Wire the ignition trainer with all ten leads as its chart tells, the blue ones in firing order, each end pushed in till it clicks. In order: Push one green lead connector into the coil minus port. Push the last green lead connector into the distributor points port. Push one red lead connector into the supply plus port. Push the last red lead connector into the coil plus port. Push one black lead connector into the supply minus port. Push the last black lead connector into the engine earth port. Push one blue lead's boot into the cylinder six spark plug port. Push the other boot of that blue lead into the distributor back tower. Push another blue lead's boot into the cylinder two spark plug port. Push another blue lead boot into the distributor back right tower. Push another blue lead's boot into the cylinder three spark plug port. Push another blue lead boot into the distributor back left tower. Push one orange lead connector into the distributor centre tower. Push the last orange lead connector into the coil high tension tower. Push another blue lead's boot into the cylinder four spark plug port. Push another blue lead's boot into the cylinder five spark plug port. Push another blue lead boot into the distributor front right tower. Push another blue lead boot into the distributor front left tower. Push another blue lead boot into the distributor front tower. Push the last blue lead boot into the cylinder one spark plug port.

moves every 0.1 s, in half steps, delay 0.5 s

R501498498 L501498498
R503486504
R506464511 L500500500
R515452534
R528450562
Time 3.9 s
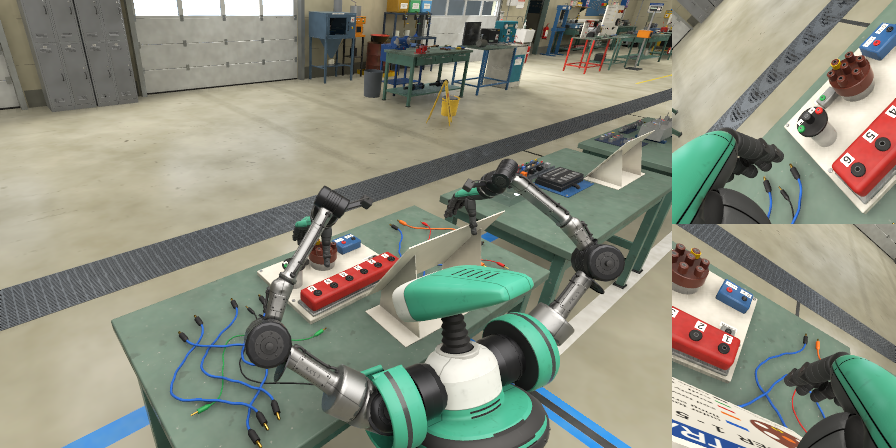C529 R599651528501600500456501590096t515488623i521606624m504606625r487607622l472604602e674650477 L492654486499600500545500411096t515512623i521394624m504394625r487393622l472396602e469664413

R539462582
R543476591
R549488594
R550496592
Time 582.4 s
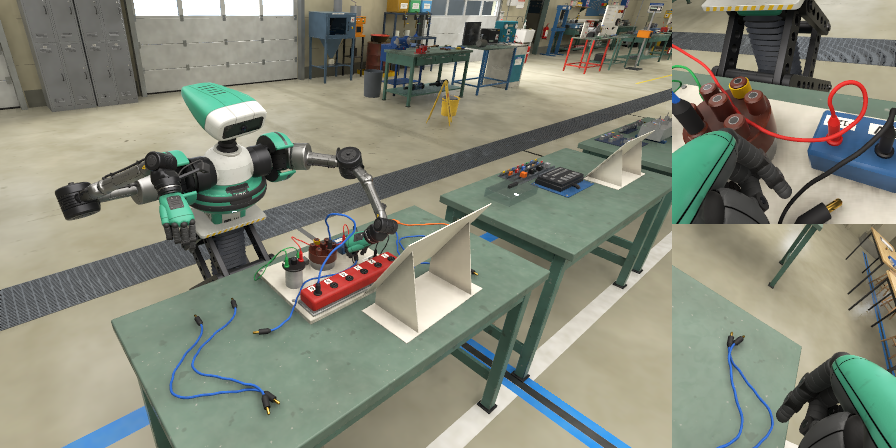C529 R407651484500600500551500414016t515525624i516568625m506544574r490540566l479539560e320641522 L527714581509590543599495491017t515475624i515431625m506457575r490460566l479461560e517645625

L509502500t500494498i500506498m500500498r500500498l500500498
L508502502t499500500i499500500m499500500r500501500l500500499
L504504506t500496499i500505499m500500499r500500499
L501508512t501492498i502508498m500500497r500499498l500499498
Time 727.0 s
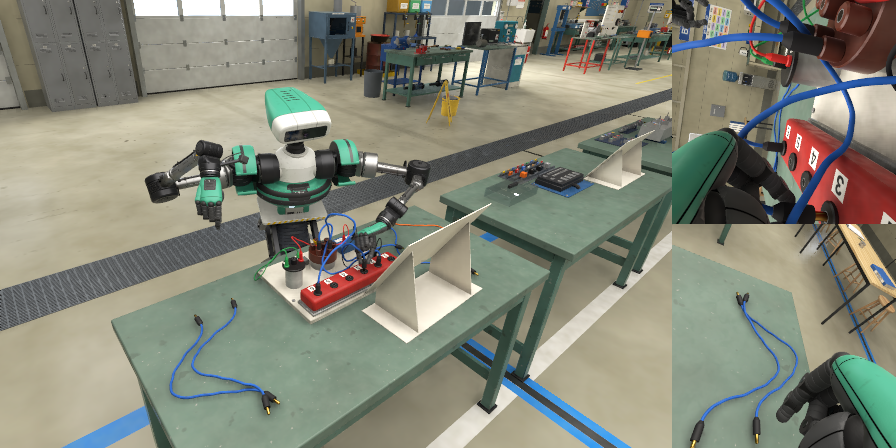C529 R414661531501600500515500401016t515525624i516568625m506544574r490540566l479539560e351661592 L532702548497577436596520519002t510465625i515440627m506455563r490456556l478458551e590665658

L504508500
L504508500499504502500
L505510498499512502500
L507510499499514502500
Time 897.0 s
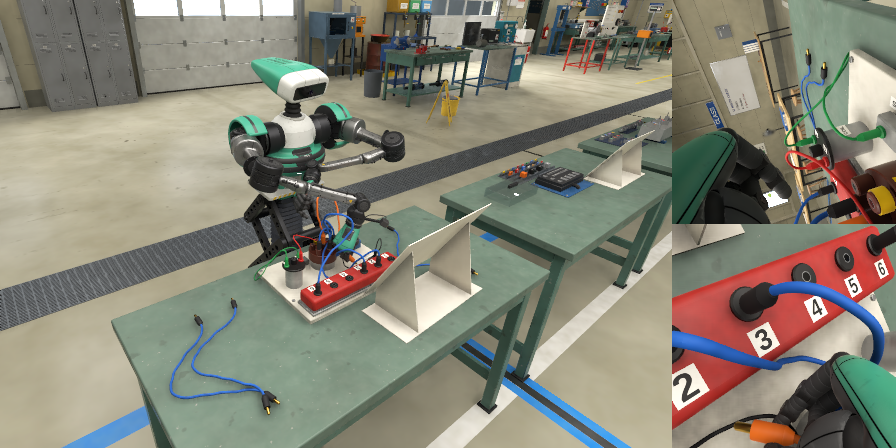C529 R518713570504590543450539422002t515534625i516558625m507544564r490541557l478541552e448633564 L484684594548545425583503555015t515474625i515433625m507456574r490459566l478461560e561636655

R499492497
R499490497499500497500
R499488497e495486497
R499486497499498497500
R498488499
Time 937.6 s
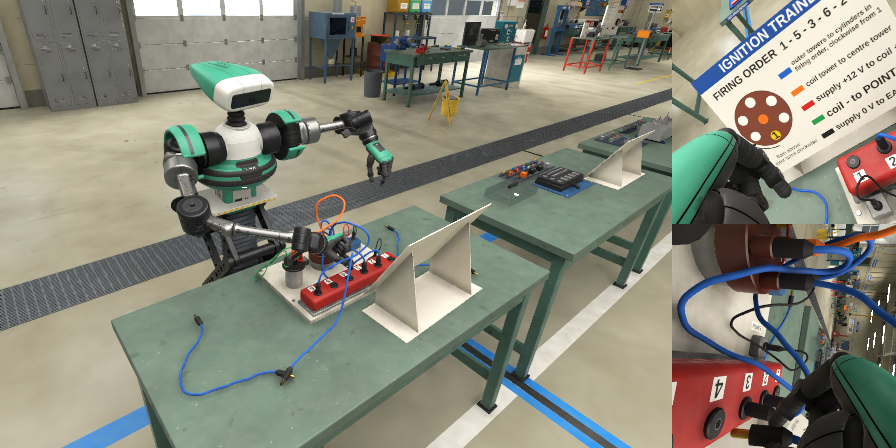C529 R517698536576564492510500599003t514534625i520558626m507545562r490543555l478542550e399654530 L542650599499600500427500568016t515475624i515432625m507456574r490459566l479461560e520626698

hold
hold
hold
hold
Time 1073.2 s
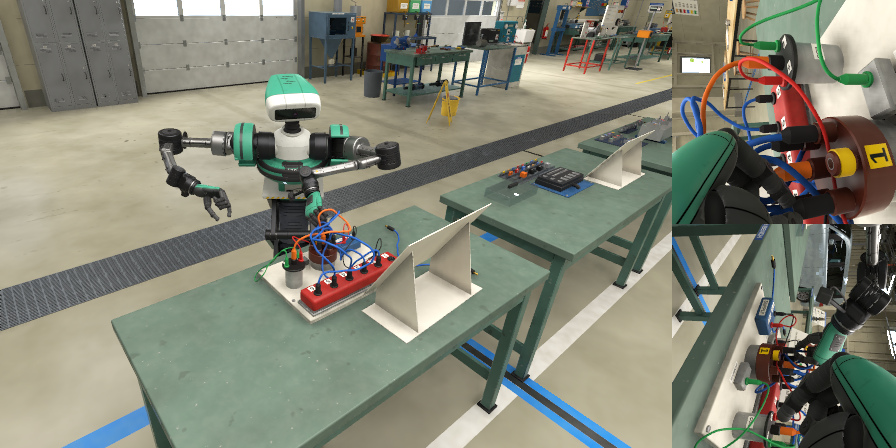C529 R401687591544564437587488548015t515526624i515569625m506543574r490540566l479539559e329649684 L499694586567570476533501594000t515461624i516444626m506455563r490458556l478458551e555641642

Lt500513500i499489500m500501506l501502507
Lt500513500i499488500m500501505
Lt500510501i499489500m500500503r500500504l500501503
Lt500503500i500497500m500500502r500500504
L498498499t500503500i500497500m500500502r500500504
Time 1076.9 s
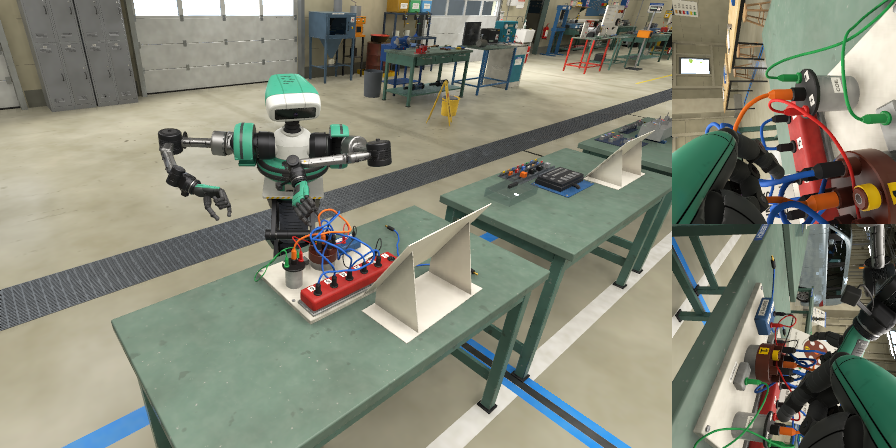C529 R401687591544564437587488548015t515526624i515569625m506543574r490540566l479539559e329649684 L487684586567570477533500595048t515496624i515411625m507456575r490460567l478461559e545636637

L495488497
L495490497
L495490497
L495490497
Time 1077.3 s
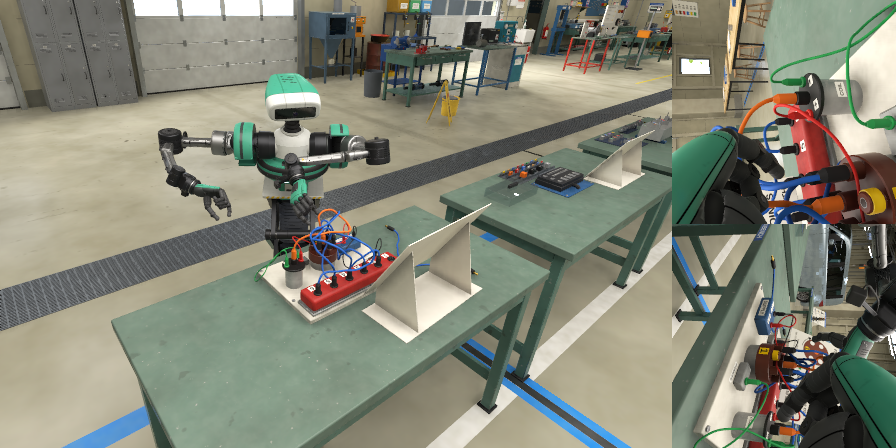C529 R401687591544564437587488548015t515526624i515569625m506543574r490540566l479539559e329649684 L485682586567570477533500595048t515496624i515411625m507456575r490460567l478461559e543635636

L496490498
L496490498
L495490497
L495490497
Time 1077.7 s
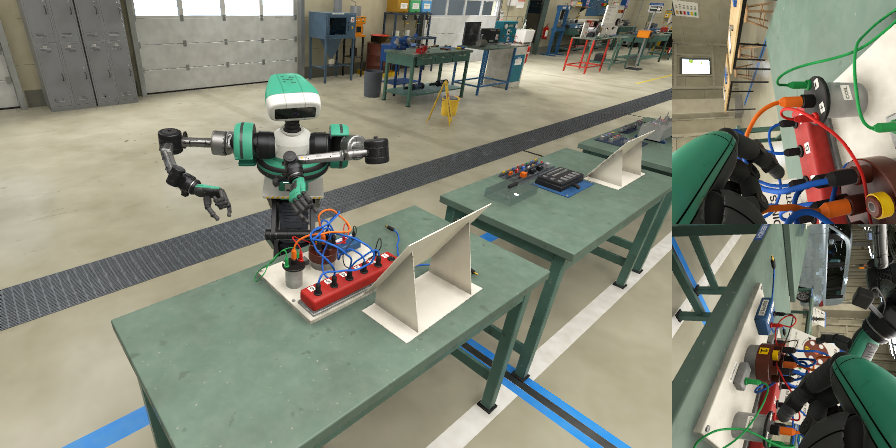C529 R401687591544564437587488548015t515526624i515569625m506543574r490540566l479539559e329649684 L484679585567570477533500595048t515496624i515411625m507456575r490460567l478461559e542635636

L495488497
L495488497
L495490497
L495490497
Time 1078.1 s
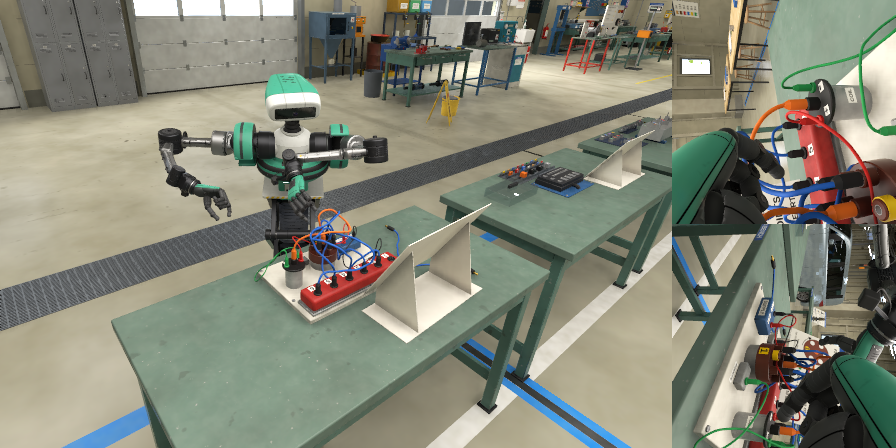C529 R401687591544564437587488548015t515526624i515569625m506543574r490540566l479539559e329649684 L483677585567570477533500595048t515496624i515411625m507456575r490460567l478461559e541634636

L495490497
L496490498
L496490498
L496488498
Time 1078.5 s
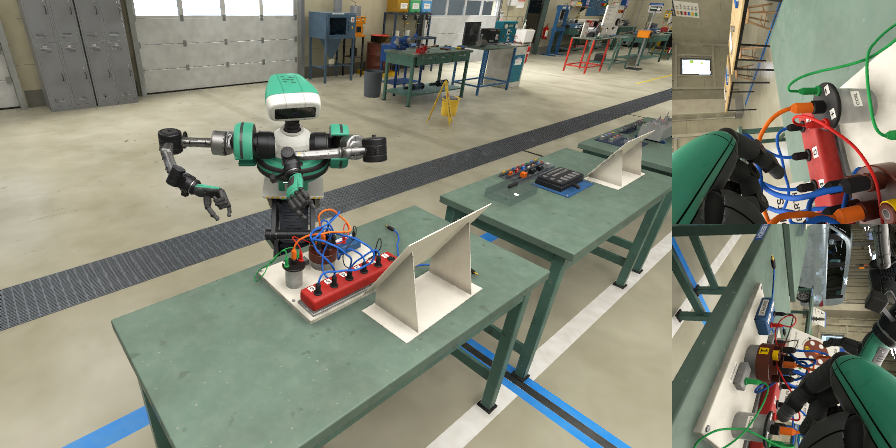C529 R401687591544564437587488548015t515526624i515569625m506543574r490540566l479539559e329649684 L482675584567571477533500595048t515496624i515411625m507456575r490460567l478461559e540633636

L496488498
L496488498
L496488498
L496488498
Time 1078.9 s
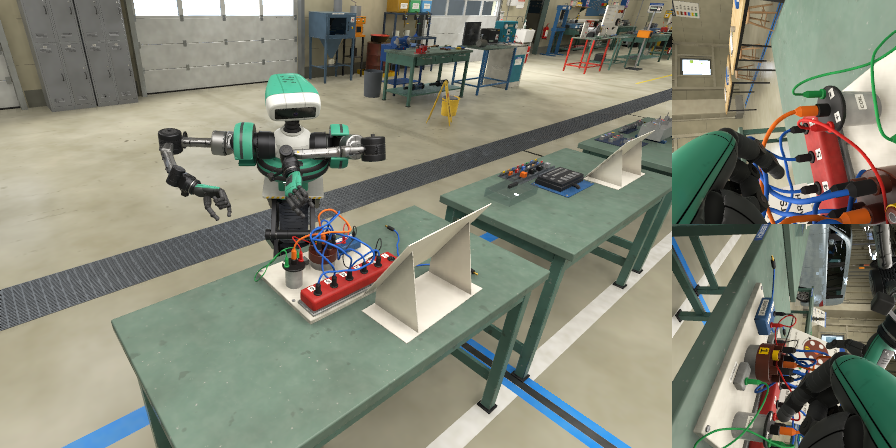C529 R401687591544564437587488548015t515526624i515569625m506543574r490540566l479539559e329649684 L481673583567570477533500595048t515496624i515411625m507456575r490460567l478461559e539633635

L496488498
L497490496
L497490496
L496488498
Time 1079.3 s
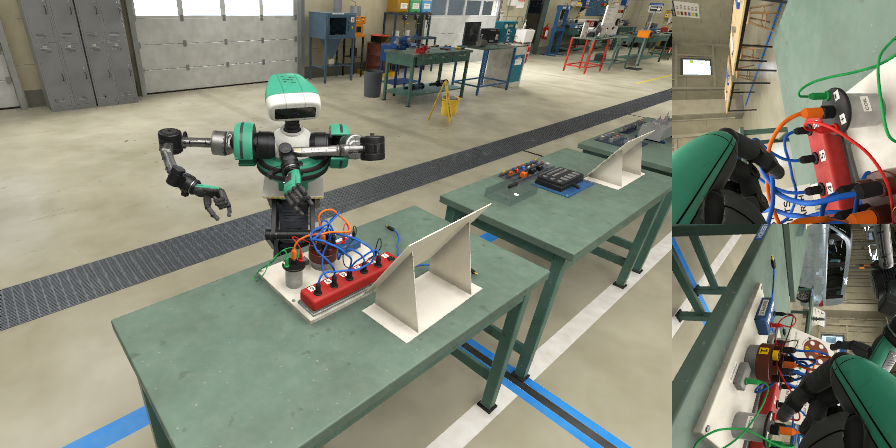C529 R401687591544564437587488548015t515526624i515569625m506543574r490540566l479539559e329649684 L480671583567571477533500595048t515496624i515411625m507456575r490460567l478461559e538631635

L496488498e495490502
L496488498e496488503
L496488498
L496488498
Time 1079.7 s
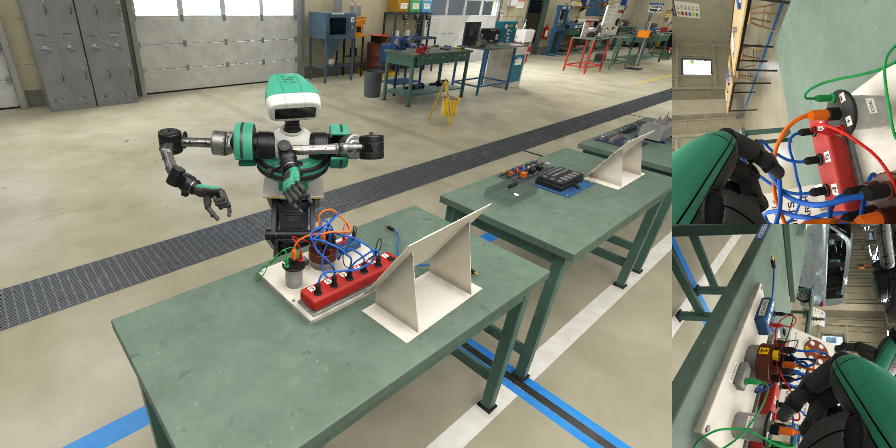C529 R401687591544564437587488548015t515526624i515569625m506543574r490540566l479539559e329649684 L479668582567570477532500595048t515496624i515411625m507456575r490460567l478461559e537631635

L498490499
L498488499
L498488499
L498488499
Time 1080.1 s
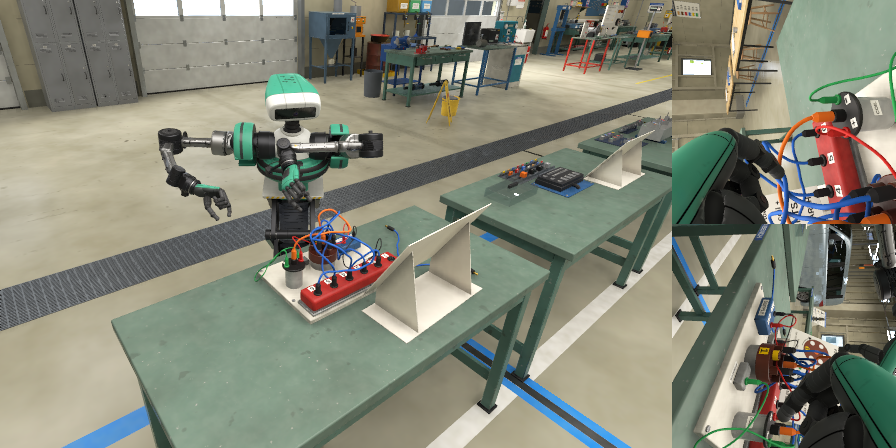C529 R401687591544564437587488548015t515526624i515569625m506543574r490540566l479539559e329649684 L478666582567570477532500595048t515496624i515411625m507456575r490460567l478461559e536629636

L498492499
hold
hold
hold
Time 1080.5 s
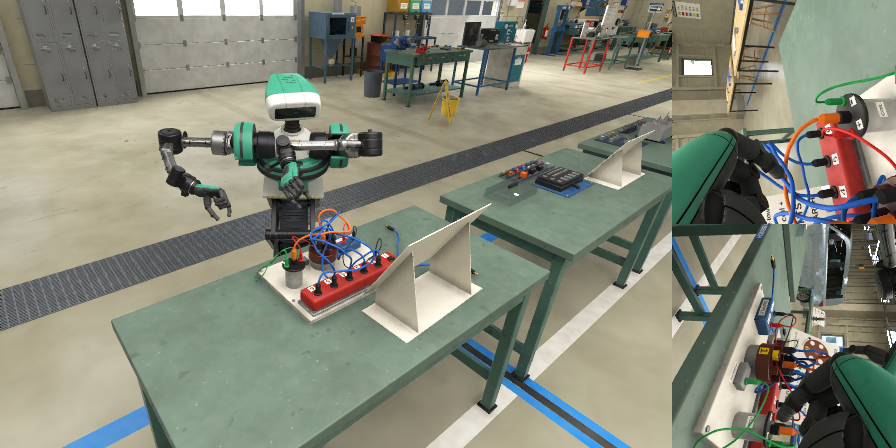C529 R401687591544564437587488548015t515526624i515569625m506543574r490540566l479539559e329649684 L478664581567570477533500595048t515496624i515411625m507456575r490460567l478461559e536628636

L497496507505500513500t500506500i500494500
L491494514510500527500t500511500i500489500
L490494517511500532500t500515499i500486499
L491496518511500532500i500490498
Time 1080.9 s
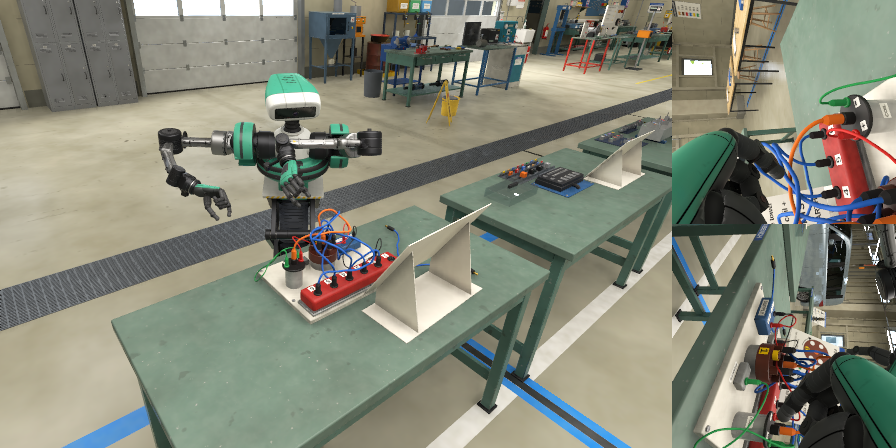C529 R401687591544564437587488548015t515526624i515569625m506543574r490540566l479539559e329649684 L477662581567570477532500595048t515496624i515411625m507456575r490460567l478461559e535628636

L492496516511500532500
L491496515511500532500
L491496515511500532500e525516507
L492496516511500532500e530512512
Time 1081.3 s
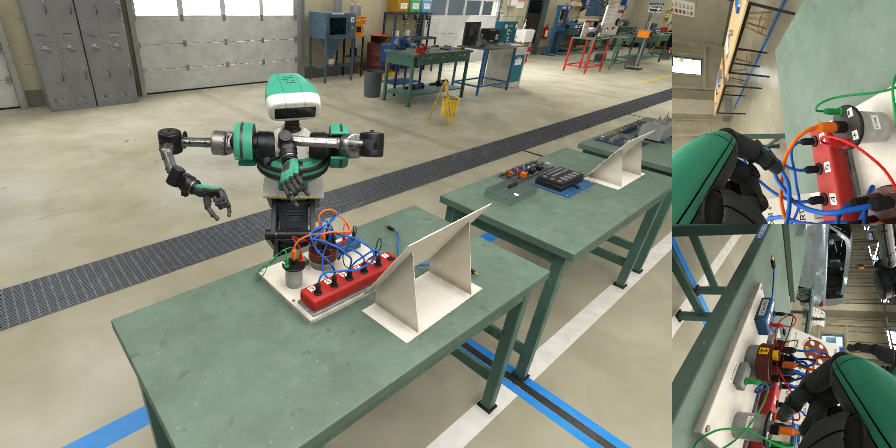C529 R401687591544564437587488548015t515526624i515569625m506543574r490540566l479539559e329649684 L475662584555581481533500595064t515507624i515399625m507456575r490460567l478461559e539630636

L492496516511500532500
L492496516511500529500
L495500511507500519500
hold
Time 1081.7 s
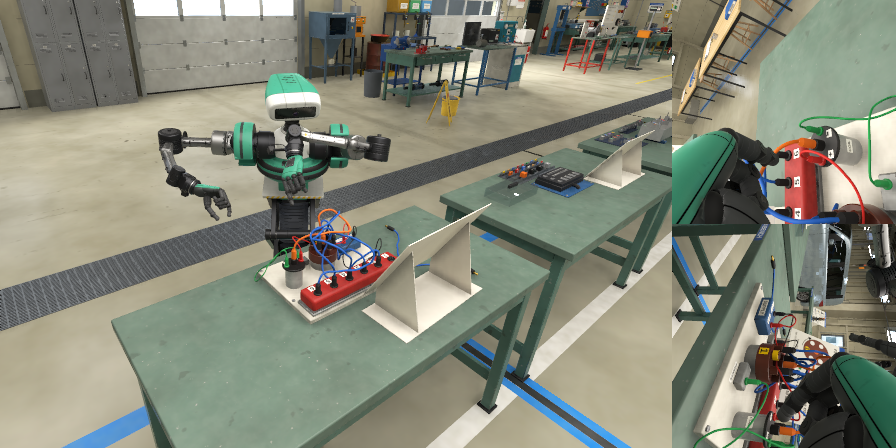C529 R401687591544564437587488548015t515526624i515569625m506543574r490540566l479539559e329649684 L472662587534593488533500594072t515512623i515394624m507456575r490460567l478461559e545634638

L498500499502500501500
hold
hold
L502498501
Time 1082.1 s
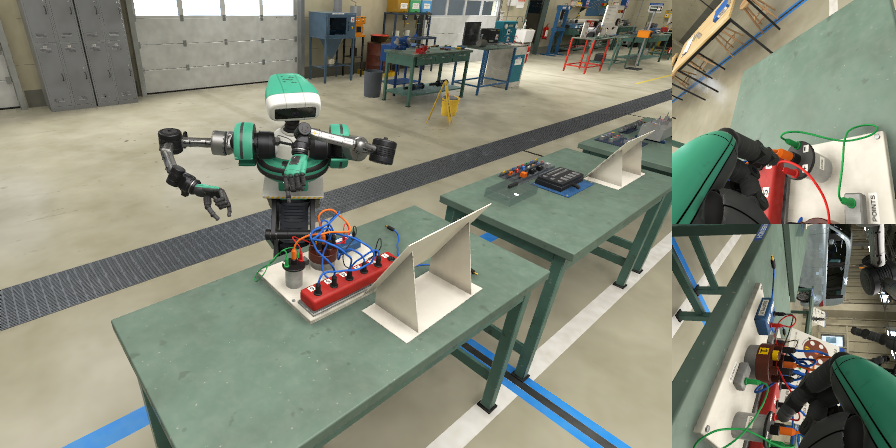C529 R401687591544564437587489548015t515526624i515569625m506543574r490540566l479539559e329649684 L470662591515599494533500594072t515512623i515394624m507456575r490460567l478461559e550637640

hold
hold
hold
L500498500
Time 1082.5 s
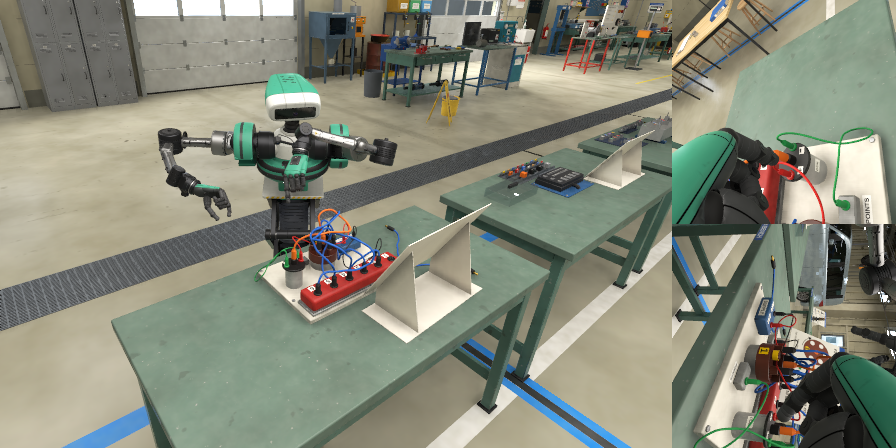C529 R401687591544564437587488548015t515526624i515569625m506543574r490540566l479539559e329649684 L470662591515599495533500594072t515512623i515394624m507456575r490460567l478461559e550637639

L499492502
L497488501
L497488501
L499488502
L499488502
L497488501
L497490501
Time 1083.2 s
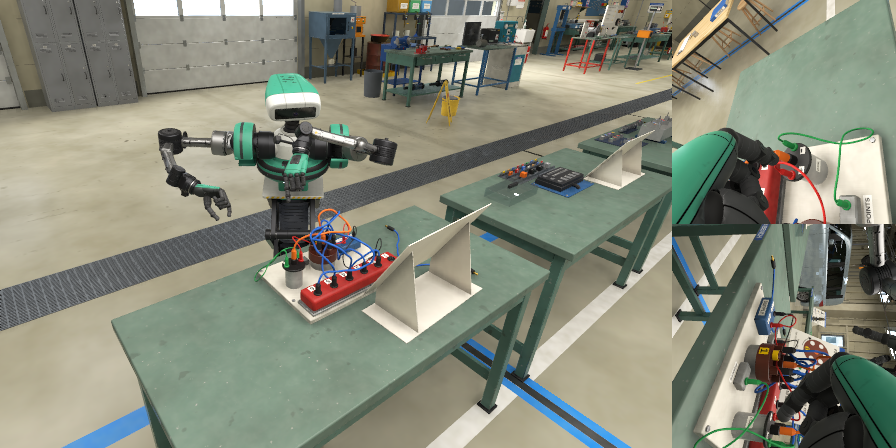C529 R401687591544564437587488548015t515526624i515569625m506543574r490540566l479539559e329649684 L470661591515599495533500594072t515512623i515394624m507456575r490460567l478461559e549637639

L499490502
L499488502
L500486500
L498488499
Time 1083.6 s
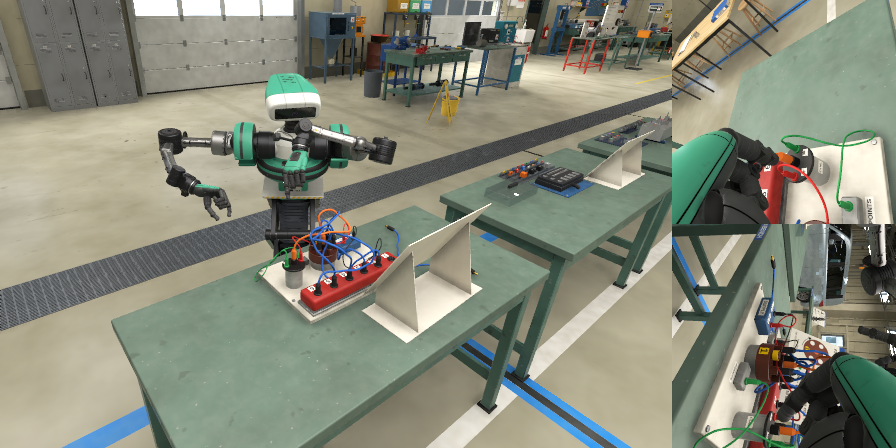C529 R401687591544564437587488548015t515526624i515569625m506543574r490540566l479539559e329649684 L469658591515599495533500594072t515512623i515394624m507456575r490460567l478461559e549636639

L497488501
L496488503
L499488502
L499488502
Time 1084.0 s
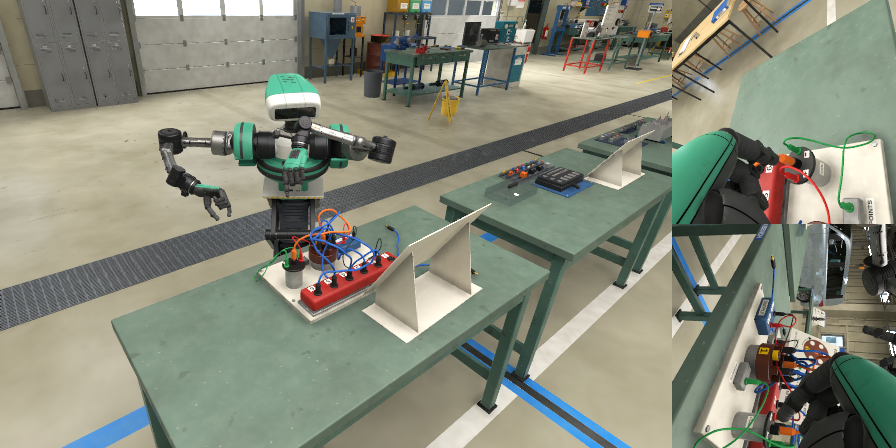C529 R401687591544564437587488548015t515526624i515569625m506543574r490540566l479539559e329649684 L469656591515599495533500594072t515512623i515394624m507456575r490460567l478461559e548635639

L499488502
L497488501
L498488499
L500488500
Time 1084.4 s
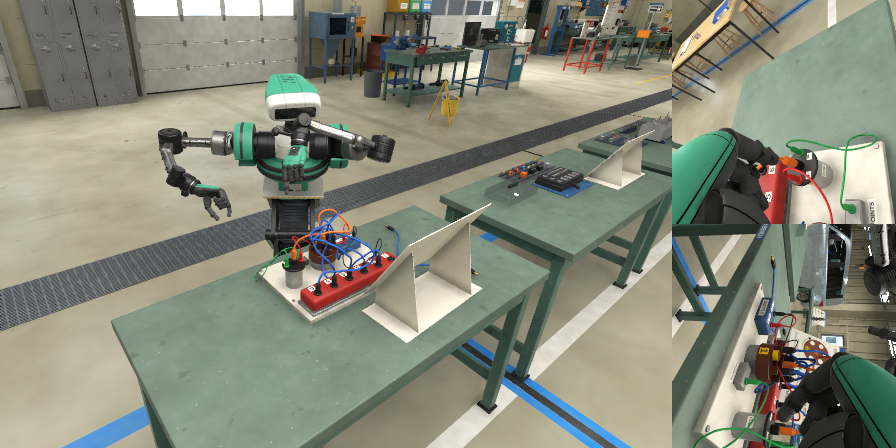C529 R401687591544564437587488548015t515526624i515569625m506543574r490540566l479539559e329649684 L468653591515599495533500594072t515512623i515394624m507456575r490460567l478461559e547633639

L499488502
L499488502
L497488501
L497488501
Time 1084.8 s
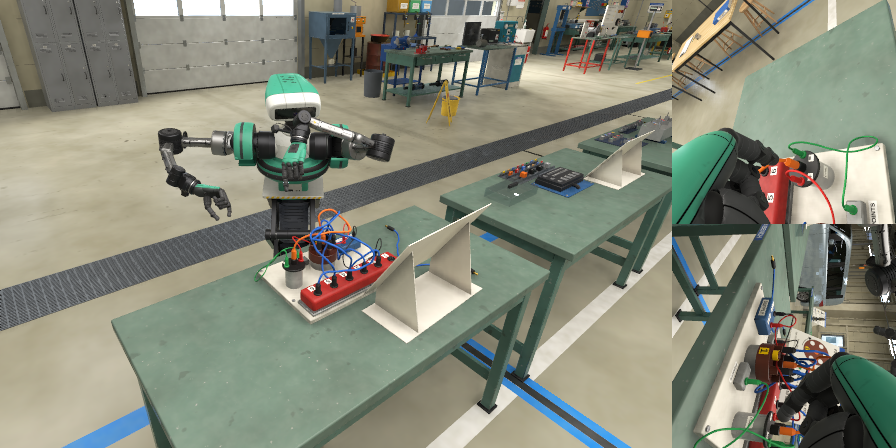C529 R401687591544564437587488548015t515526624i515569625m506543574r490540566l479539559e329649684 L468651591515599495533500594072t515512623i515394624m507456575r490460567l478461559e546632639

L497488501
L499488502
L499488502
L499488502
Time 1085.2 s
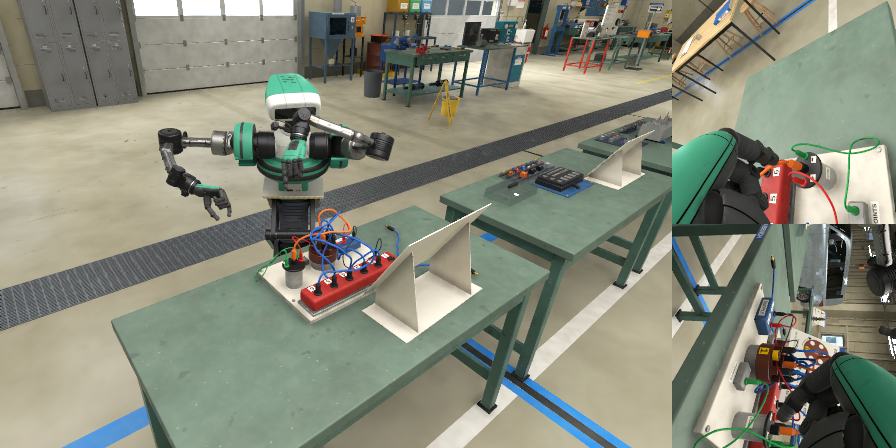C529 R401687591544564437587488548015t515526624i515569625m506543574r490540566l479539559e329649684 L468648591515599495533500595072t515512623i515394624m507456575r490460567l478461559e545631639

L498488499
L498488499
L499488502
L499488502
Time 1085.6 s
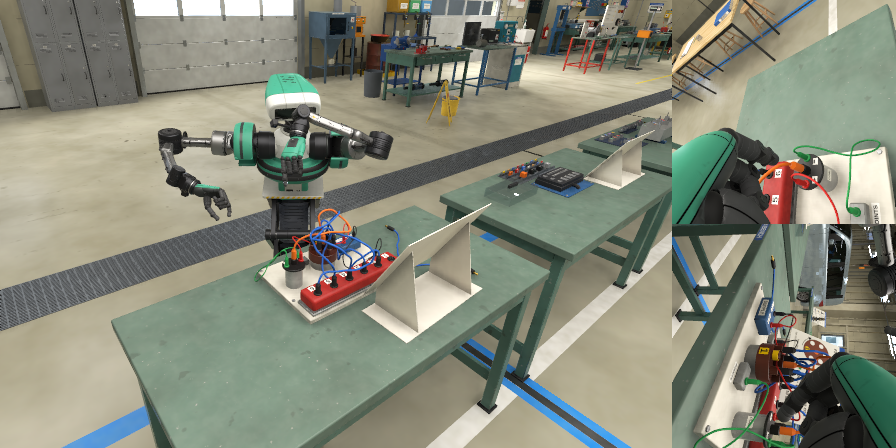C529 R401687591544564437587488548015t515526624i515569625m506543574r490540566l479539559e329649684 L467646592515599495533500594072t515512623i515394624m507456575r490460567l478461559e545630639

hold
hold
hold
R500496500 L499494502
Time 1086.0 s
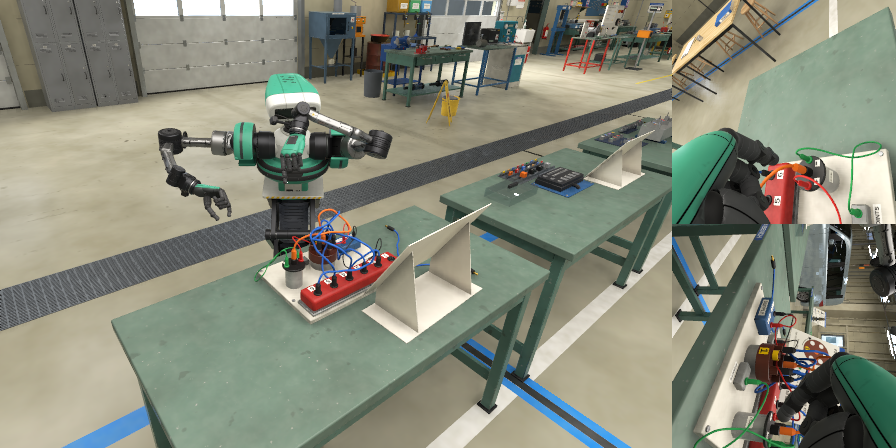C529 R401687591544564437587488548015t515526624i515569625m506543574r490540566l479539559e329649684 L467644592515599495533500595072t515512623i515394624m507456575r490460567l478461559e544629639

R499480502e499488502 L501480503e494502495
R501462503498500499500e500474504 L500462504e484502492
R501448503e500464504 L500448504497500501500e480490495
R500446504e501466503 L501446503e479486497
R499446502e502470501 L503448499e478482499
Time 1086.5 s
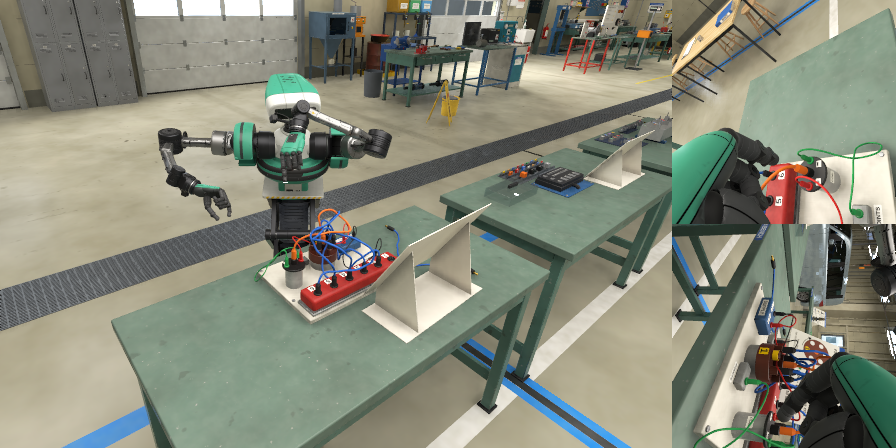C529 R401687591544564437587488548015t515526624i515569625m506543574r490540566l479539559e329649684 L467643592515599495533500595072t515512623i515394624m507456575r490460567l478461559e543628639

R501456498e501474498 L501458498e480482500
R502460496e501476498 L502462496e482482500
R501466498e504480497 L502468496503500499500e480490500
R500480500e503488499 L502480496e481500498
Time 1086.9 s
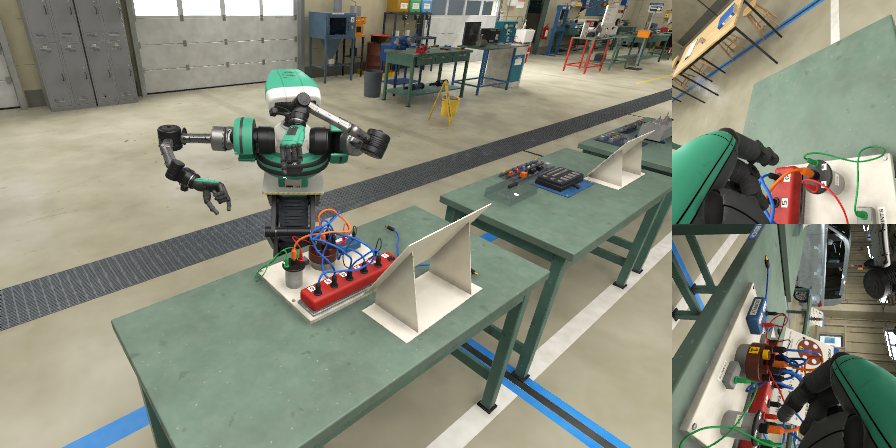C529 R401678592544563436587489549015t515526624i515569625m506543574r490540566l479539559e329642685 L467633592515599494533501594072t515512623i515394624m507456575r490460567l478461559e539627637

Re503498499 L499494497e487508499
Le494508499
hold
hold
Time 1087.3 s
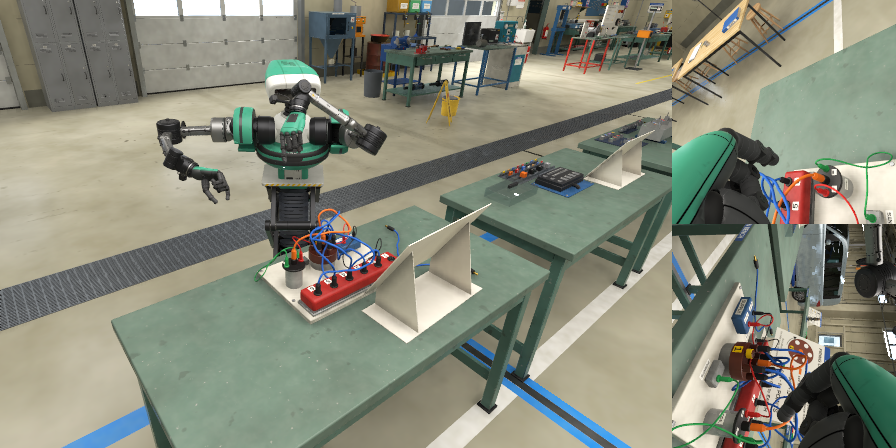C529 R401668591544563436587488549015t515526624i515569625m506543574r490540566l479539559e329637685 L467624592515599494533501594072t515512623i515394624m507456575r490460567l478461559e535624637

R500498500
B500500503
B500500513
L502498501 B501500528
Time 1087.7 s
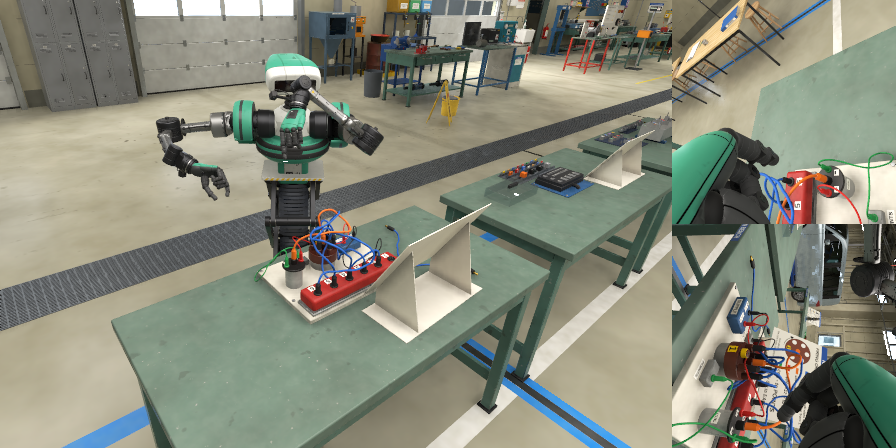C529 R401667591544563436587488548015t515526624i515569625m506543574r490540566l479539559e330637685 L467623592515599495533500594072t515512623i515394624m507456575r490460567l478461559e534625637

B502500543
B502500556
B502500565
B503500569
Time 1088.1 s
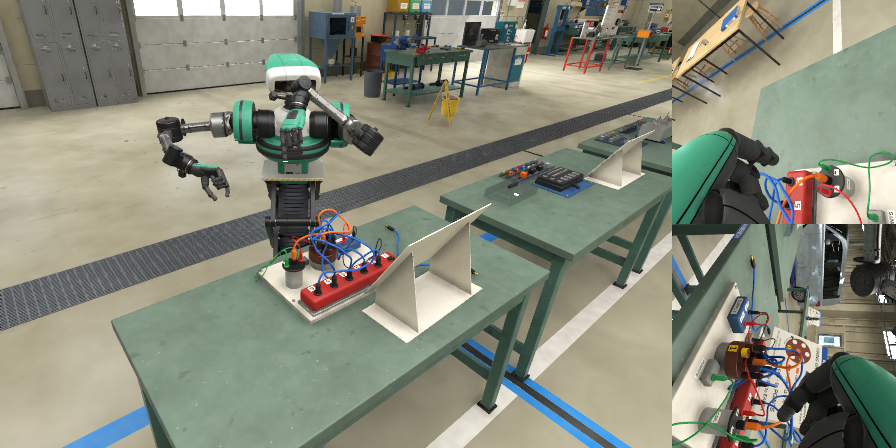C529 R402667591544563437586488549015t515526624i515569625m506543574r490540566l479539559e330637683 L468623592515599495532500595072t515512623i515394624m507456575r490460567l478461559e535625638

B503500569
B502500564
B502501555
B502501542
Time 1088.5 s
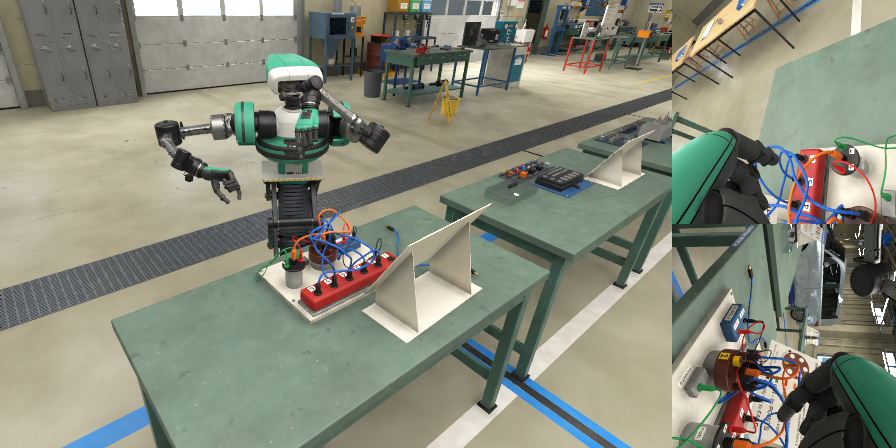C529 R419667584553563444579488561015t515526624i515569625m506543574r490540566l479539559e336637663 L485623594516599497519500598072t515512623i515394624m507456575r490460567l478461559e545625651

B501500526
hold
R497498501500500500500
hold
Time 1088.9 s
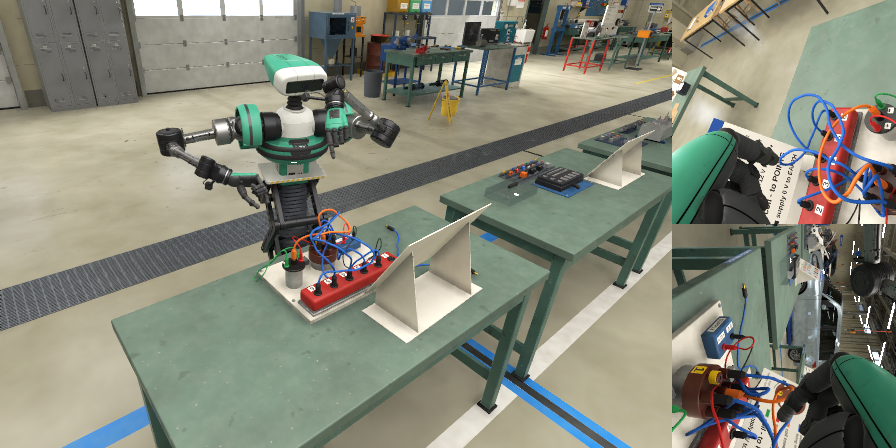C529 R445667578563563455565488575015t515526624i515569625m506543574r490540566l479539559e348637640 L507623600516599501499500600072t515512623i515394624m507456575r490460567l478461559e556625668

hold
hold
R493496492 L516516512t500492501i500504501e525498523
R482492483 L530532525t500487501i500509502e549496547
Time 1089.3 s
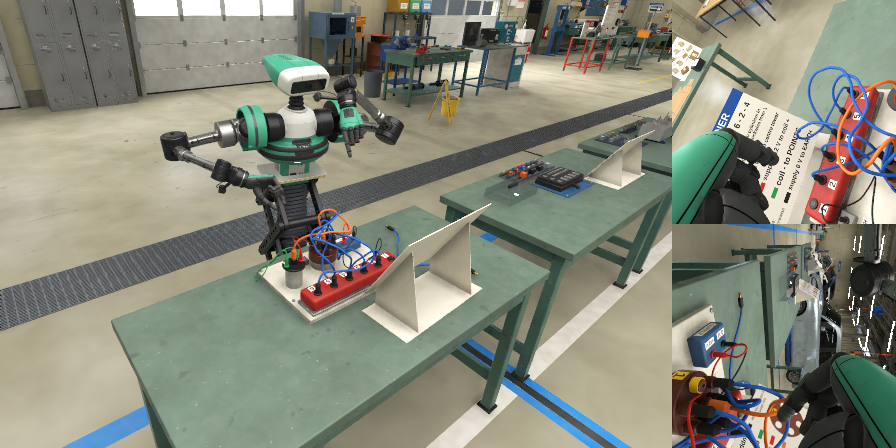C529 R454667577565564459560488579015t515526624i515569625m506543574r490540566l479539559e352637635 L515623604516599501493500600072t515512623i515394624m507456575r490460567l478461559e558625672

R479488479 L547550536501502503500t500485501i500511501e561510564
R481486480 L559562543502506505500t500488500i500513500e563538574
R475484473 L566572549504510511500t500488500i500511500e559558581
R468484465 L566572547505514513500t500487500i500512500e553558589
